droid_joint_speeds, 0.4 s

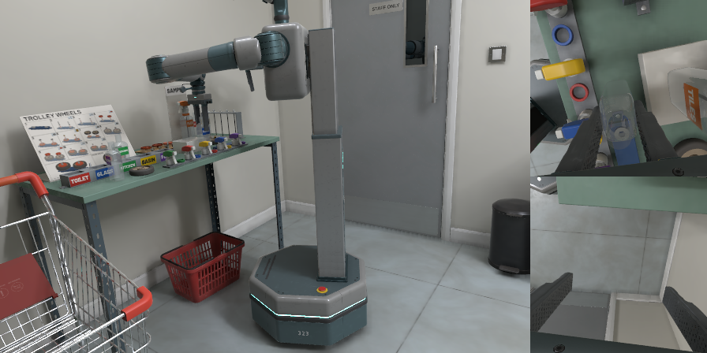R joints 84 103 -72 128 -88 108 -35, 298 -594 1102, -10 -17 -98, 86 -50 0, 126. L joints 85 8 -95 105 -97 86 -22, 487 -75 960, 0 0 -100, 87 -49 0, 42. Torso joints 772. Base. Camera -223 1755 1222, 21 -94 -26, -98 -20 -8

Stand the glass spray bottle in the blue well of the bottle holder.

[0.00, 0.00, 0.00, 0.00, 0.00, 0.00, 0.00, 0.01, 0.23, 0.34, 0.20, 0.00, 0.28, 0.17, -0.32, 0.70, 0.000, 0.000, 0.000, 0.000]
